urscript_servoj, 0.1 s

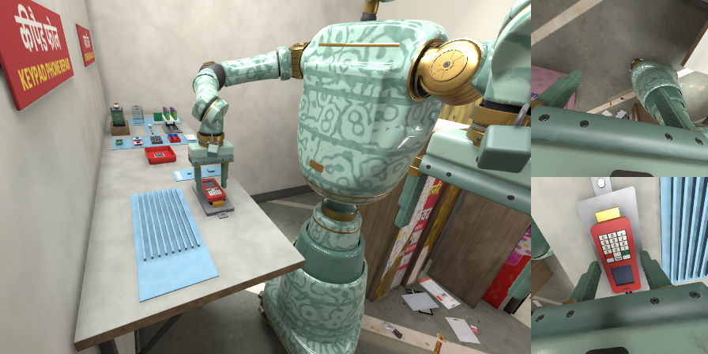R joints 83 28 -96 101 -134 97 -41, 442 -99 40, 0 0 -100, 100 -5 0, 60. L joints 22 96 -13 123 131 -108 66, 341 427 198, 0 0 -100, 0 -100 0, 110. Torso joints 348. Base. Camera 650 499 373, -49 -76 -43, -86 51 8
servoj([1.4417, 0.4942, -1.6708, 1.7682, -2.3401, 1.6844, -0.7209]) # right
rq_move(117) # right
servoj([0.3771, 1.6797, -0.2197, 2.1484, 2.2875, -1.8851, 1.1529]) # left
rq_move(0) # left
set_torso([0.348])
set_base([0.000, 0.000, 0.0000])

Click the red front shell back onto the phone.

servoj([1.4585, 0.4973, -1.6665, 1.7792, -2.3305, 1.6981, -0.7227]) # right
rq_move(70) # right
servoj([0.3791, 1.6818, -0.2232, 2.1491, 2.2868, -1.8816, 1.1510]) # left
set_base([0.000, 0.000, 0.0002])
